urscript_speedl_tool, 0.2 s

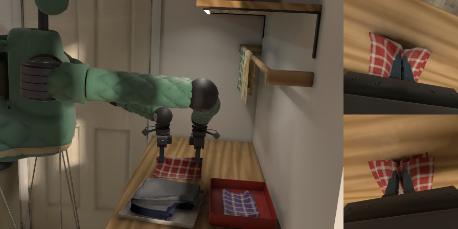R 153 664 1846, 0 100 0, -1 0 -100, 11. L -18 664 1846, 1 100 0, 1 0 100, 4. Base. Camera 1529, 1 23 97, 100 -5 0

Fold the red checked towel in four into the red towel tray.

speedl(in_tool([0.005, 0.006, -0.109, 0.03, 0.00, 0.02]), a=5) # right
rq_move(241) # right
speedl(in_tool([0.000, 0.002, -0.112, -0.04, -0.01, 0.06]), a=5) # left
rq_move(243) # left
set_base([0.000, 0.000, 0.00])
